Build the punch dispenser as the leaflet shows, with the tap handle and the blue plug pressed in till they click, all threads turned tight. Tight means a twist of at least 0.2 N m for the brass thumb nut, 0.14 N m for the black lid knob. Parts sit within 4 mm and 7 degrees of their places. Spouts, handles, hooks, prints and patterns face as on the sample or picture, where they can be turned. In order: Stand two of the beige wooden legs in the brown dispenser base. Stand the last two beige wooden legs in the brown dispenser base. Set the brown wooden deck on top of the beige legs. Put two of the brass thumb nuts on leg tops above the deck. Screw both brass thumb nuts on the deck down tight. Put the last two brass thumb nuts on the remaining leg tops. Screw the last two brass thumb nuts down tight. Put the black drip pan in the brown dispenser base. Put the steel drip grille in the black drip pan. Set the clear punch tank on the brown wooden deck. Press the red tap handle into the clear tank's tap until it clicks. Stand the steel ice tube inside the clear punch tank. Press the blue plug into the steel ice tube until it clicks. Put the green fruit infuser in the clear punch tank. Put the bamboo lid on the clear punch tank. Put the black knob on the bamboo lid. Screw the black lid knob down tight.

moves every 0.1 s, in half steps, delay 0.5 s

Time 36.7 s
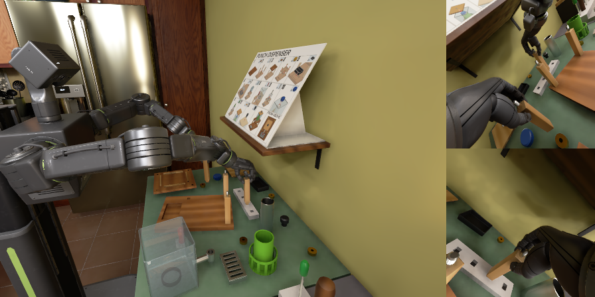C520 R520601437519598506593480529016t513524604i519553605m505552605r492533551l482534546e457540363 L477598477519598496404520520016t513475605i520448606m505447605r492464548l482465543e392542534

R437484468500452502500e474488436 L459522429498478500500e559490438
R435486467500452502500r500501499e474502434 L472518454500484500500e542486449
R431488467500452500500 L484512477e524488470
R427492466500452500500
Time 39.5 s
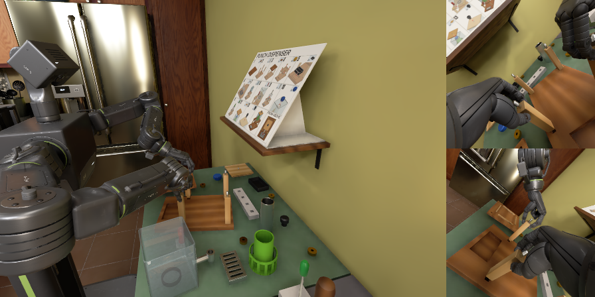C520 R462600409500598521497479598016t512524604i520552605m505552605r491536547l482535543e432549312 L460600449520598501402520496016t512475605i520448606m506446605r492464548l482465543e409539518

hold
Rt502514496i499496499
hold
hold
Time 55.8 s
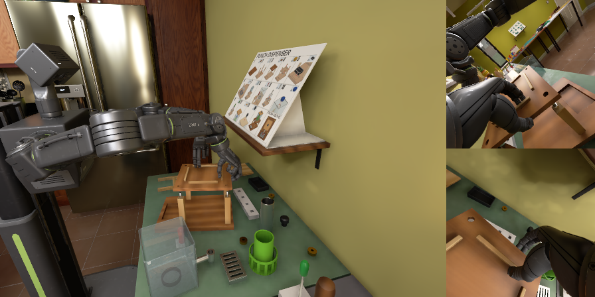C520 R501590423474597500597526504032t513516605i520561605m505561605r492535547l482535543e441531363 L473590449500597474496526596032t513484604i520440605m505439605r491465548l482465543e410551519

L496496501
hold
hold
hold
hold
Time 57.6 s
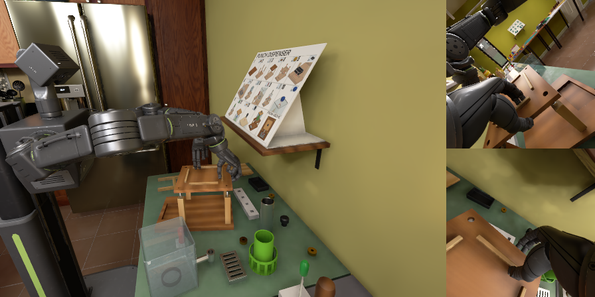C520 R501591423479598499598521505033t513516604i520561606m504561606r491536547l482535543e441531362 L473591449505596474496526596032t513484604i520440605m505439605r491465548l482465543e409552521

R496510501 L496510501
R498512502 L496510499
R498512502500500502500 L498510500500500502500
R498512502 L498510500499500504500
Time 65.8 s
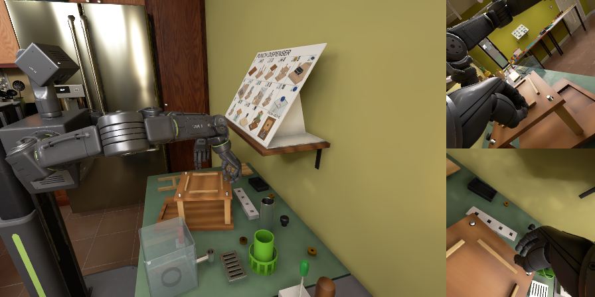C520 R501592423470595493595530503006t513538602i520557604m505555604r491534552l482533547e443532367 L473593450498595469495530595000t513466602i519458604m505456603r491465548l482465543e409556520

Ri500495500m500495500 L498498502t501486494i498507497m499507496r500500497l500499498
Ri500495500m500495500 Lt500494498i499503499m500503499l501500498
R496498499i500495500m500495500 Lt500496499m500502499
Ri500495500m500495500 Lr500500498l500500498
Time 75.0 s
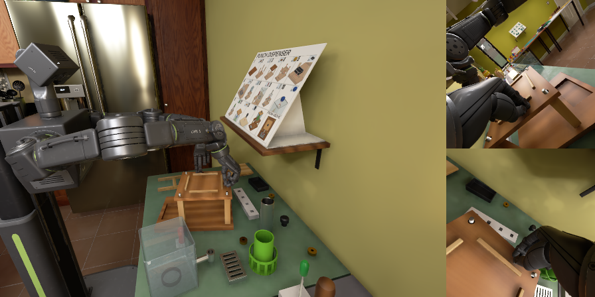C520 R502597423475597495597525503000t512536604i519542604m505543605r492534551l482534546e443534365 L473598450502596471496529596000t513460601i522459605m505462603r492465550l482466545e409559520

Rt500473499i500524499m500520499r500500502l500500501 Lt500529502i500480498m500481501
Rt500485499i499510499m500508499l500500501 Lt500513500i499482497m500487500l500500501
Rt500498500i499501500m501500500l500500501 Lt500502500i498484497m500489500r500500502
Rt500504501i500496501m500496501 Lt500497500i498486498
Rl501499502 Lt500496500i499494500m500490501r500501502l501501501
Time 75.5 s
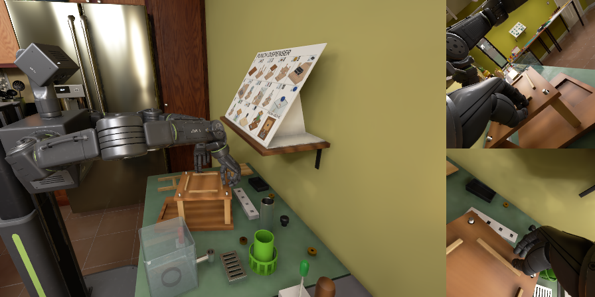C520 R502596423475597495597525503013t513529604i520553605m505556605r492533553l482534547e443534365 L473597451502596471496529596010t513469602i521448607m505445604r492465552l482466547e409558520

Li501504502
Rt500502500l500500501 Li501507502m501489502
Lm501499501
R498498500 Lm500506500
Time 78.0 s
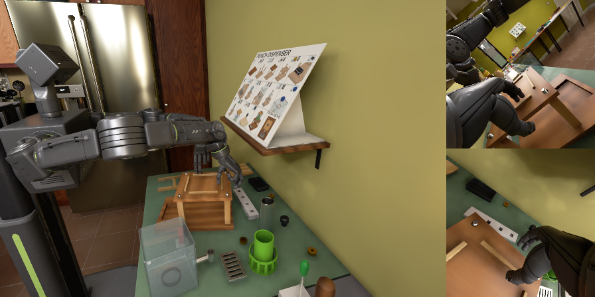C520 R502597423475597495597525503048t513509604i520570605m505570605r492533555l482533550e443534365 L473596450501596471496529596048t513491604i520430606m505430605r492466556l482467550e409558520

hold
hold
hold
hold
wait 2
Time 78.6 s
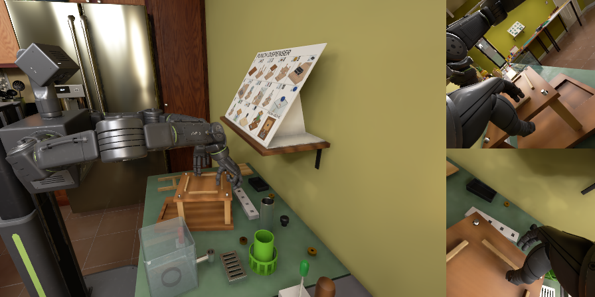C520 R501598423474597498597526503048t513509604i520570605m505570605r492533555l482533550e443535364 L473598447500596473497527596048t513491604i520430606m505430605r492466556l482467550e410558518

hold
R496498501
hold
hold
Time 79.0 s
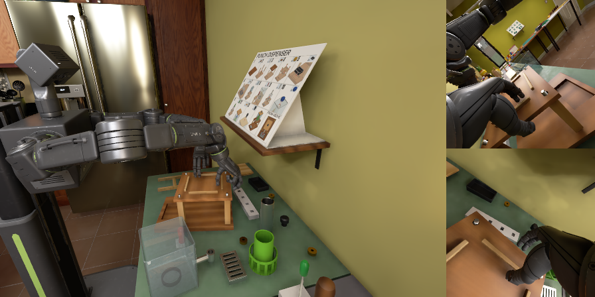C520 R501599423474597499597526503048t513509604i520570605m505570605r492533555l482533550e443535364 L473598447500596474497526596048t513491604i520430606m505430605r492466556l482467550e410558518

hold
Rt500505500i500495500m500495500 Lt500495500i500504500m500505500
hold
Ri500495500m500495500 Lt500495500i500504500m500505500
Rt500504500i500495500m500495500 Lt500496500i500506500m500505500
Rt500504500i500495500m500495500 Lt500496500i500506500m500505500
Rt500504500i500495500m500499500 Lt500501500i500506500m500505500
Rt500499500i500499500m500499500 Li500507500m500505500
R496498501t500506499i499496499m500496499r500500499l501500499 Li500502500m500506500
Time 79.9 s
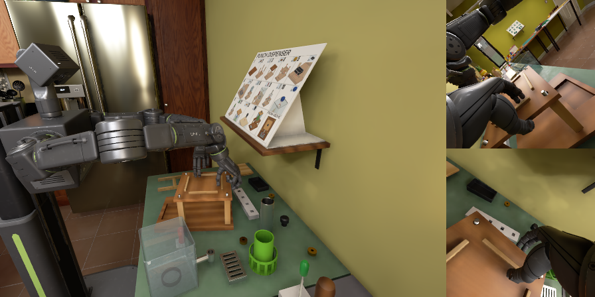C520 R501599423474597499597526503040t513513604i520566605m505566605r492533555l482533550e443535364 L473598447500596474497526596041t513487604i520433606m505434605r492466556l482467550e410558518

Rt501513497i499493498m500492497r500500498l501500498
Rt501519496i499490498m500490497r500500497 Lm500506499
Rl500500498 Lm500507499
Ri499490498r500500498l500500498
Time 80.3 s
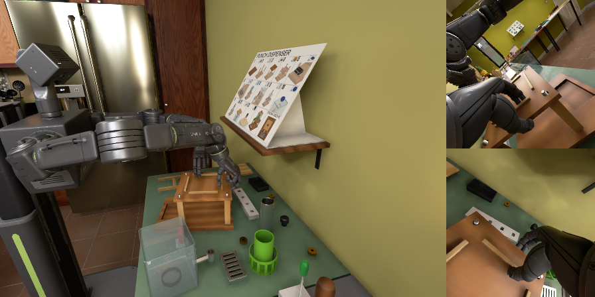C520 R501599423474597499597526503036t513515605i521563606m505564606r492533555l482533550e443535364 L473598447500596474497526596036t513487604i520439606m505438606r492466556l482467550e410558518

Rr500500498 Lt500492500i499506499m499504499r500500499
Rr500500498l501500498 Lt501485498i499509498m499507497r500500497l500500498
Rr500500498 Lt501479496i499511497m499510496
Ll501500498
Rr500500498l500500498 Li499511497m500511496r500500498l501500498
Lr500500498
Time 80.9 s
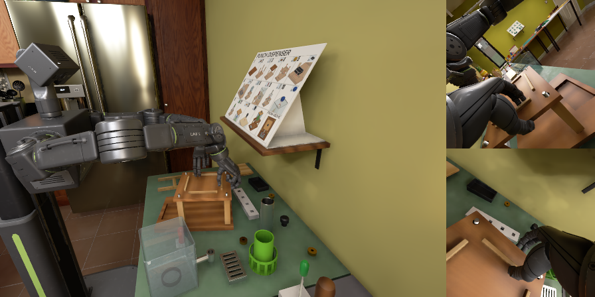C520 R501599423474597499597526503033t513517604i520562605m506562605r492533552l482533547e443535364 L473598447501596473497527596036t513489604i520440606m506441606r492466556l482467550e410558518

Li498511497r500500498l500500498
hold
Rr500501499l500501499 Lm499510497r500500498l500500498
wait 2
Lr500499498l500499499
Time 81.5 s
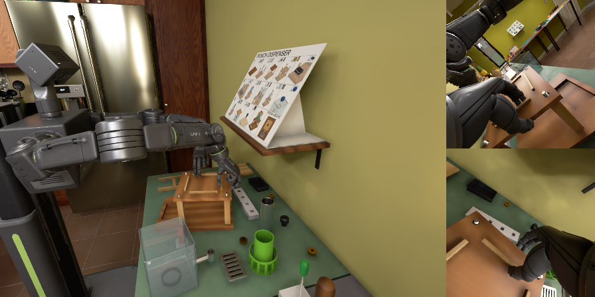C520 R501599423474597499597526503033t513516604i520562605m506562605r492533549l482533544e443535364 L473598447501596474497526596032t513486604i521442606m506441605r492466552l483467547e410558518

Rr499501499l500501499
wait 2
R499498506 L498500510r499499499l500499499
R500498512r500501500 L499500516500498500500
R499498516500498500500 L499500516
R501500516 L498500512500498500500
R500500512500498500500
hold
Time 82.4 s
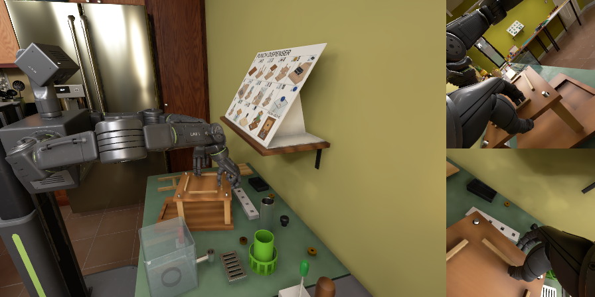C520 R501599423474597499597526503033t513516604i520562605m506562605r491535547l482535543e443535364 L473598447501596474497526596032t512486604i520442606m505441605r492465548l482466544e410558518

R497498504
hold
hold
hold
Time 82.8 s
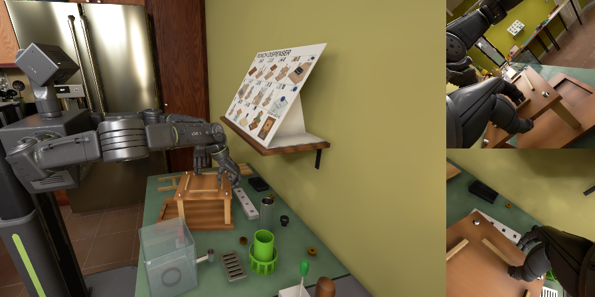C520 R501599425474597498597526504033t513516604i520562605m505562605r491536547l482535542e444535365 L473598449501597474496526596032t512486604i520442606m505441605r491464547l482465543e410558519

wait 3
Rt501509498i499495499m500495499 Lt501490499i499506499m500505499
Rt500499500i500499500m500499500 Lt499500500i500501500m500501500
Ri500501500m500501500 L498498502t500501500i500499500m500499500
Rt500499500i500502500m500502500 L498496502t500501500i500498500m500498500
Rt500499500i500502500m500502500 Lt500502500i500498500m500498500
Rt500498500i500503500m500503500 Lt500503500i500497500m500497500
Rt500495500i500505500m500505500r500500502l500499503 Lt500506500i500491500m500492500r500500501l500500501
Ri500504500r500499503 L496498499t500503500r500501505l501502503
Rt500497500r500498504l501498505 Lt501500500l500502505
Rr500499504l500500503 Lt500498500r500501503l500501503
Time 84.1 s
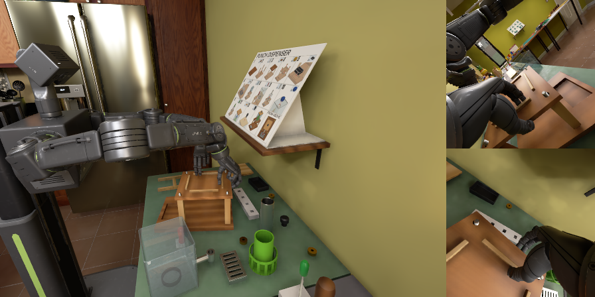C520 R501599426474597498596526504037t513514604i520564605m505564605r491536547l482535542e444535366 L473598449501597474496526596036t512489605i520440606m505439606r491464547l482465543e410558519

R494488499i500501500m500501500r500500503 L495490507500498500500r500500502e499486504
R491468496500498498500r500500503l500500501e495484495 L495472517502496500500t500499500r500500502l500500501e494476511
R474450487501490494500l500500501 L490468543506488501500
R449442470502480488500l500500501 L483480578510478502500r500500502
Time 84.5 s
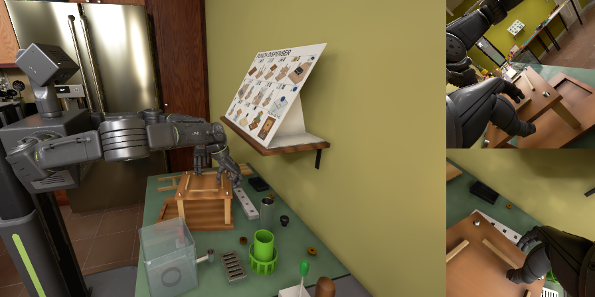C520 R501599426474597498596526504046t512510604i520568605m506568605r492535549l482534545e444535366 L473598449501597474496526596048t512493605i520432606m505432606r491465550l482466545e410558519

R427444456503472482500r500500502l500500501 L477500608514468503500l501500501
R414446449506466479500 L474514625516464503500l501500501e439478584
R418452452506466481500r500500501 L475524630516462503500r500500501l501500501e434476579
R431462458503472484500e450500419 L475534630513460505500l500500501
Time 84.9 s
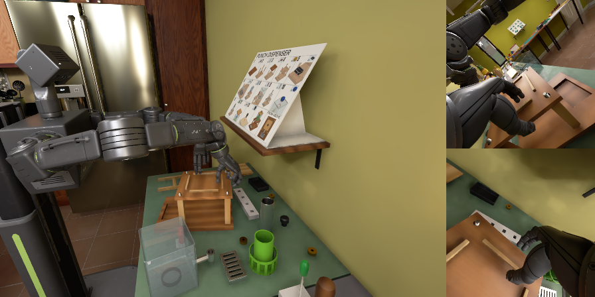C520 R501596426475597498597526505047t512509604i520569605m506569605r492534553l482534548e443535365 L473596450501597475495526597048t513491605i520431606m505431606r491466553l482467548e409556520

R451474470502480490500 L478544626513460507500
R472484485 L478552624513460507500
L479558622511460506500
L479562620511460506500
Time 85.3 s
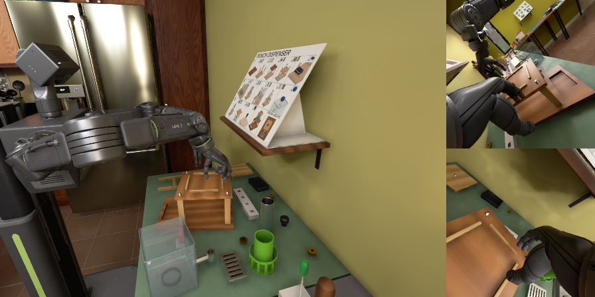C520 R490587418485599497597515521047t512509604i520569605m506569605r492534555l481534549e437531351 L470596468504598482477518596048t513491605i520431606m505431606r492466555l482467549e402552532

L478562618509460506500e448510537
L478564616509460506500e456510530
L480558606509464506500e463510523
L483550588509470506500e475510516
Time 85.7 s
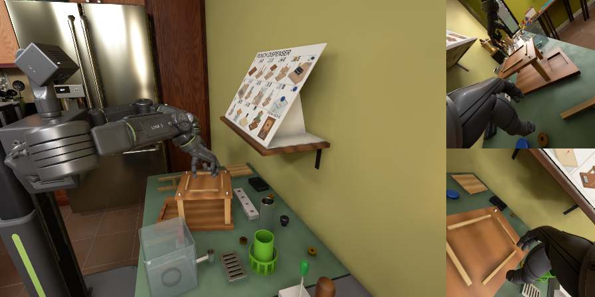C520 R482583414492600497595509531047t512509604i520569605m506569605r492534555l481534549e429531340 L467603489504599491455510589048t513491605i520431606m505431606r492466555l482467550e391550544

R498500500 L488534561507480503500e484508509
L493518535504488501500e495502503
hold
hold
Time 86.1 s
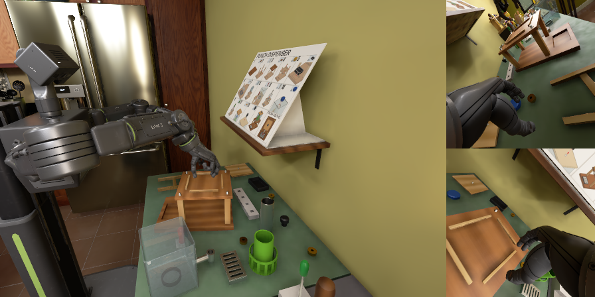C520 R482582414491600497594509532047t512509604i520569605m506569605r492534556l481534549e429531340 L463614509502600496435504576048t513491605i520431606m505431606r492466555l482467550e382552551

hold
hold
hold
hold
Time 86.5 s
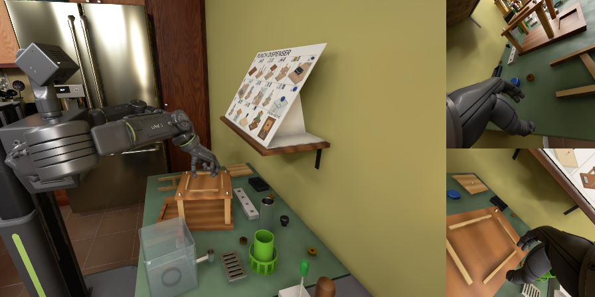C520 R482583414491600497594509531047t512509604i520569605m506569605r492534556l481534549e429531340 L462620520500600499427500568048t513491605i520431606m505431606r492466555l482467550e378553553

L498498498
L499498496
hold
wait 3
B503494500
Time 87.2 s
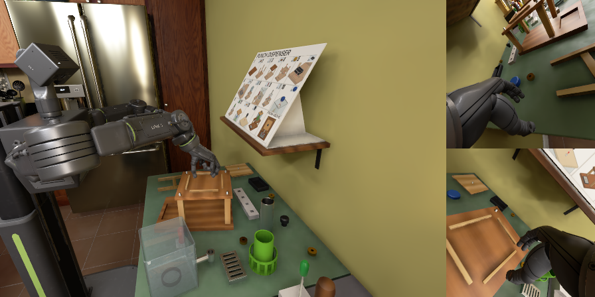C520 R482583414491600497594509531047t512509604i520569605m506569605r492534556l481534549e429531340 L462620520500600500427500568048t513491605i520431606m505431606r492466555l482467550e377552553

B509483500
B515472500
B520462500
B524454499
L498498498 B527448499
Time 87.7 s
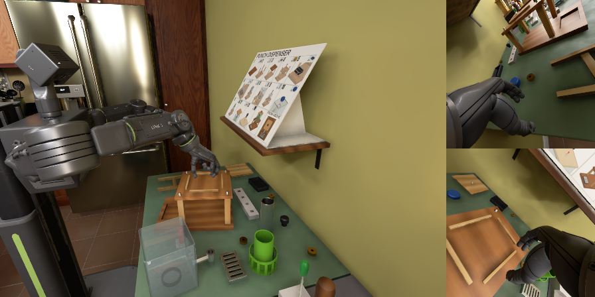C520 R482583414491600497594509531047t512509604i520569605m506569605r492534556l481534549e429531340 L462620519500600500427501568048t513491605i520431606m505431606r492466555l482467550e378552553

B529446500
B529446500
B527448499
B524454499
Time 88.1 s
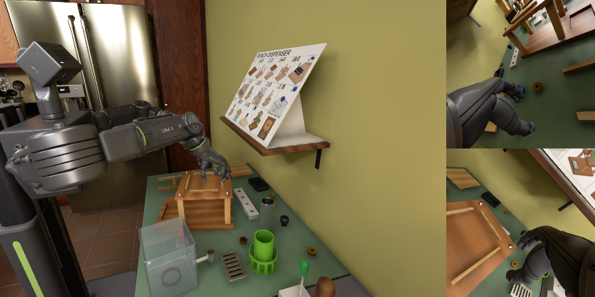C520 R493583403491600497594509531047t512509604i520569605m506569605r492534555l481534549e438531331 L473620509500600499427501568048t513491605i520431606m505431606r492466555l482467550e387552544

B520462500
L493498503500500500500 B515471500
B509482500
hold
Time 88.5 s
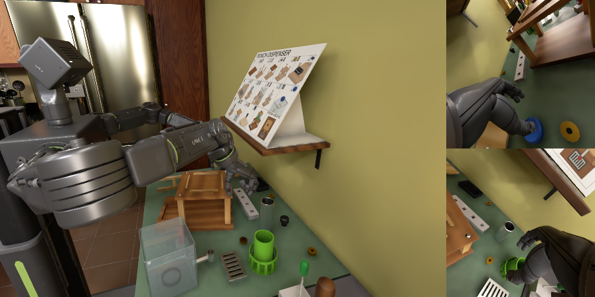C520 R512583384491600497595509531047t512509604i520569605m506569605r492534555l481534549e457531312 L492620489500600500427500568048t513491605i520431606m505431606r492466555l482467550e405552525

hold
hold
hold
hold
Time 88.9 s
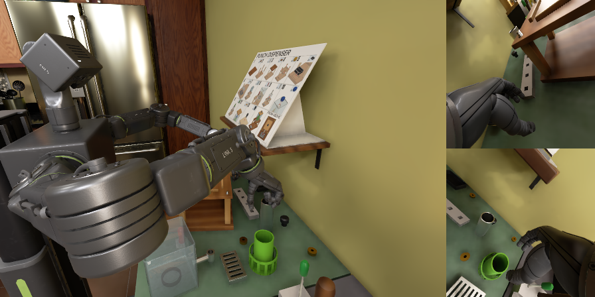C520 R525583370491600498595509531047t512509604i520569605m506569605r492534555l481534549e470531298 L505620476500600500427500568048t513491605i520431606m505431606r492466555l482467550e419552511

hold
hold
hold
hold
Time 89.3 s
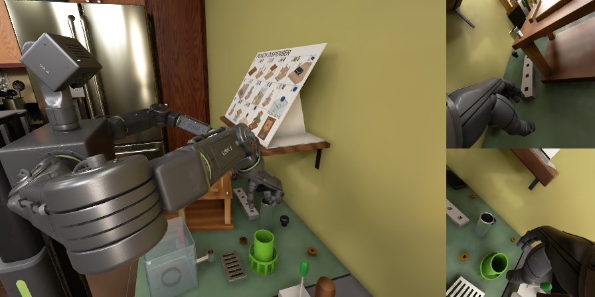C520 R524582371491600497595509531047t512509604i520569605m506569605r492534555l481534549e472531296 L504620477500600500427500568048t513491605i520431606m505431606r492466555l482467550e420552510

hold
hold
R516518503 L523500496503506496500
R533538506 L550502495503514493500
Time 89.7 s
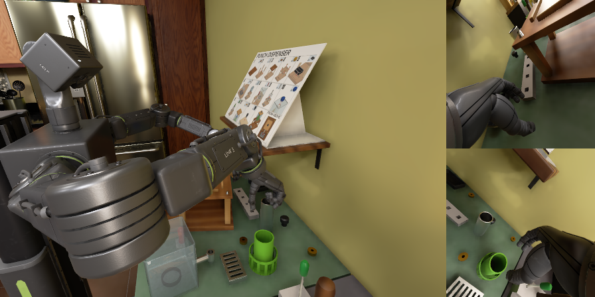C520 R525583370491600497595509531047t512509604i520569605m506569605r492534555l481534549e472531296 L505620476500600500427500568048t513491605i520431606m505431606r492466555l482467550e421552510

R559564511 L583502489507524487500
R579582515 L609506486509528483500
R588594517500502498500 L623504475512526480500
R592598518e548540568 L625504463512520478500e601534397
R592600518500502498500e547546574 L616500445513506476500
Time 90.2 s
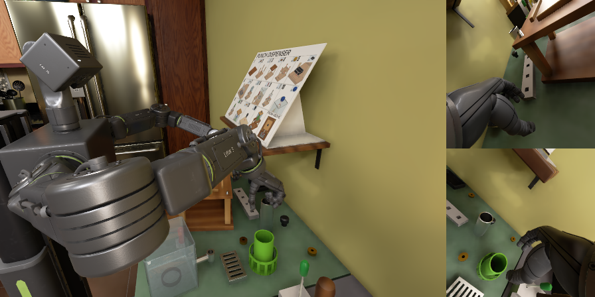C520 R525583371491600497595509531047t512509604i520569605m506569605r492534555l481534549e472531297 L506620476500600500427500569048t513491605i520431606m505431606r492466555l482467550e421553509

R592600518500502498500e545552582 L605498428515490474500
R592600520 L589496417515476476500
R590596519 L574500412513468476500
R576584517 L553514427510472481500
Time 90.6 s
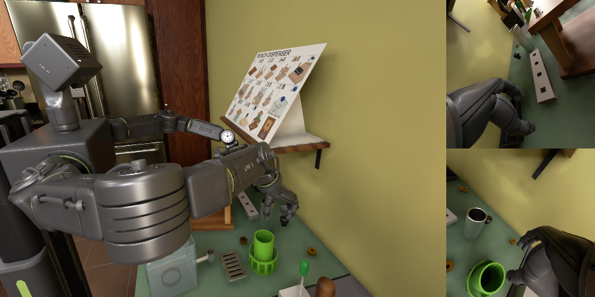C520 R537595373491600497595510531047t512509604i520569605m506569605r492534555l481534549e478536304 L522621474508600504438502579048t513491605i520431606m505431606r492466555l482467550e435559500

R561566514501502496500 L532528447505480485500
R537540509 L516526470504488491500
hold
hold
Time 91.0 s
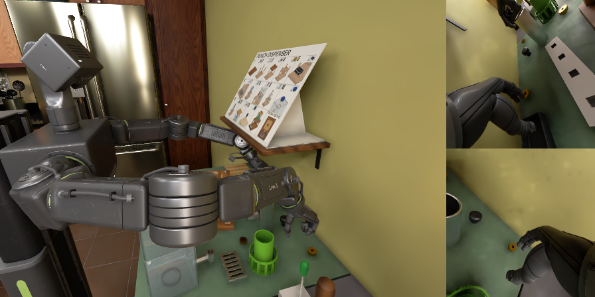C520 R553612376490599497595510530047t512509604i520569605m506570605r492534555l481534549e486544316 L541621464520597512437504578048t513491605i520431606m505431606r492466555l482467550e447561485

R498500500
hold
hold
hold
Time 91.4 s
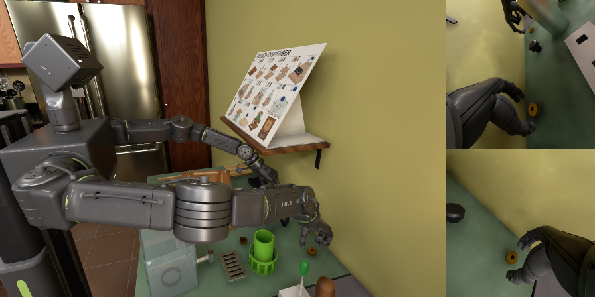C520 R565625378491600497595510529047t512509604i520569605m506570605r492534555l481534549e490554328 L549625455526595519428506569048t513491605i520431606m505431606r492466555l482467550e452561477

hold
L494498501
hold
hold
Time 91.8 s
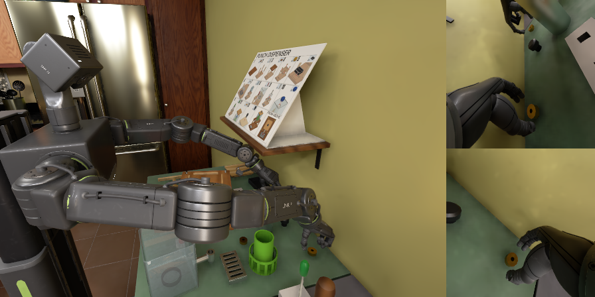C520 R565625378491600498595509529047t512509604i520569605m506570605r492534555l481534549e490555329 L549625454527594520427507568048t513491605i520431606m505431606r492466555l482467550e452561476

hold
hold
hold
hold
R498518502t500505500i500495500m500495500l501499501 L496518499t500495500i500504500m500506500
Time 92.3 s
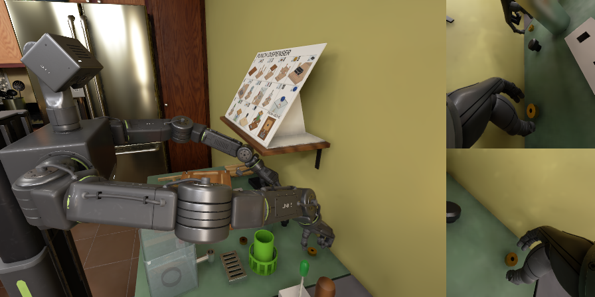C520 R565626378492600498595509529047t512509604i520569605m506570605r492534555l481534549e490555329 L549626454527594520427507568048t513491605i520431606m505431606r492466555l482467550e452561476

R498534502 L498536500498500500500
R498534502t500505500i500495500m500495500 L498536500t500495500m500506500
Rt500504500i500495500m500495500 L498522502t500496500i500506500m500506500
Rt500504500i500495500m500495500 Lt500496500i500506500m500506500
Rt500504500i500495500m500495500 Lt500496500i500507500m500506500
Rt500504500i500495500m500495500 Lt500496500i500507500m500506500
Rt500504500i500495500m500495500 Lt500496500i500507500m500506500
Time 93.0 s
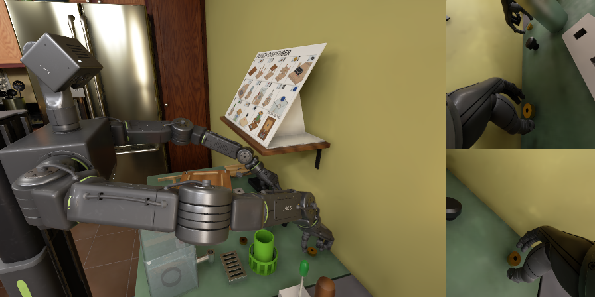C520 R566629378491600498595509529040t513513604i520565605m506565605r492534556l482533550e490557329 L549629454527594519427507568040t513487605i520434606m505436606r492466555l482467550e452563475

Rt500504500i500495500m500495500 Lt500495500i500507500m500506500
Rt500504500i500495500m500494500 Lt500495500i500507499m500506499
Rt500500499i500495500m500494500 Lt500500499m500501499
Rt500504499i499499499m500498499 Lt500493498m500504498
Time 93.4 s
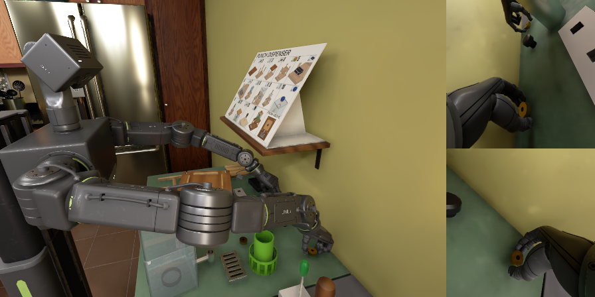C520 R566631379492600498595509529030t513517605i520560605m505560605r492534556l482533550e490558330 L549631454527594519427507568029t513483605i520441606m505443606r492466555l482467550e452566475

Rt501511498i499497499m500497498r500500498l500500499 Lt501486496i499505498m500506497r500500498l500500498
Rt502518496i499496498m499496497l500500498 Lt501484496i499506498l501500498
Ri499494498m499494497r500500497 Lr500500498
Rt501515496i499492498m499492497l501500498 Lt501486497m500506498r500500498l501499498
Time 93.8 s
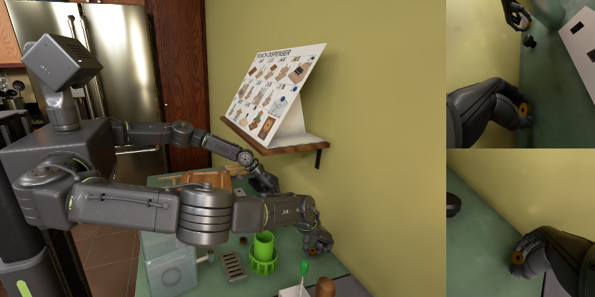C520 R566631379492600498595509529022t513520605i520555606m506555606r492534556l482533550e490558330 L549631454527594519427507568021t513481605i520447606m505448606r492466555l482467550e453566475

Rm500491497r500500498l501500498 Li498507498r500500498
Rr500500498 Lr500500498l500500498
Rr500500498l500500498
Lt502486497m499507497r500500498l500500498
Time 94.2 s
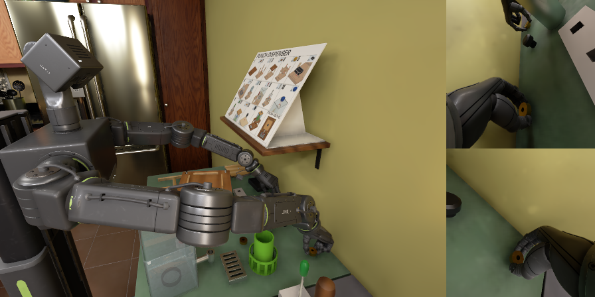C520 R566631379492600498595509529020t513522604i520554605m505555605r492534554l482533548e490558330 L549631454527594519427507568019t513480604i520448606m505448605r492466554l482467548e453566475

Rr500500498l500500498 L496496499
Lt502485496i499508497r500500498l500499498
Lt501485496r500499498
Rt500515496r500501498l500501499
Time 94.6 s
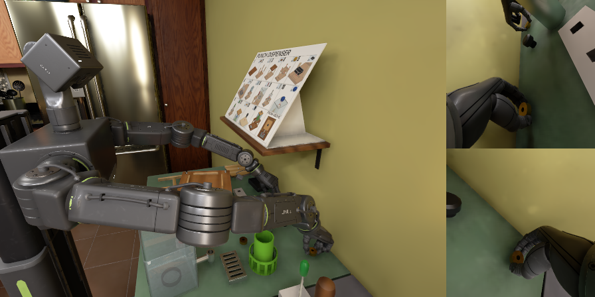C520 R566631379492600498595509529019t513522604i520554605m505554605r492534552l483533546e490558330 L549631454527594519427507568019t513479604i520447606m506448606r492466552l482467546e453566475

Lr500499498l500499499
hold
hold
R485478491500494500500 L494474501500502500500
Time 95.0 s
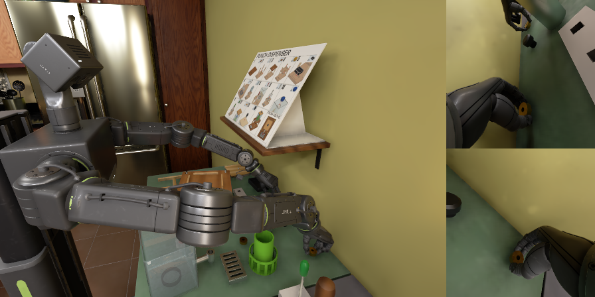C520 R566631379492600498595509529019t513522604i520554605m505554605r492533550l482533544e490558330 L549631454527594519427507568019t513479604i520447606m505449605r492466550l482466544e453566475

R475458481500488500500e495470460 L491452504500504500500
R456434465500476500500e483454428 L483434517500516500500
R438418450500466500500e473448405 L471434533500528500500
R426410441500458500500 L463452546500536500500
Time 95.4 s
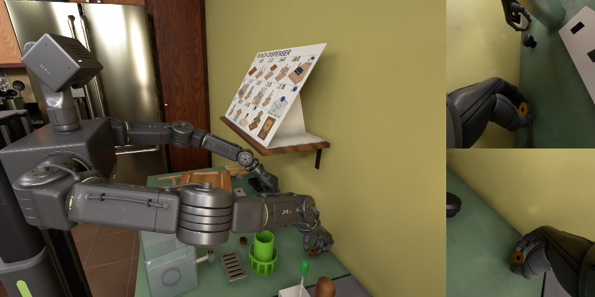C520 R566631379492600498595509529019t512522604i520554605m505554605r492534548l482534544e490558330 L549631454527594519427507568019t513479604i520447605m505449605r492465548l482465543e453565475

R423406436500454502500 L453476552500542500500
R421406436500452502500t502515496r500501499l500501499 L433494552498544500500e459518557
R423410436500454502500 L411500550498542500500e443510573
R433424446500460502500 L388500542498534500500e424498589
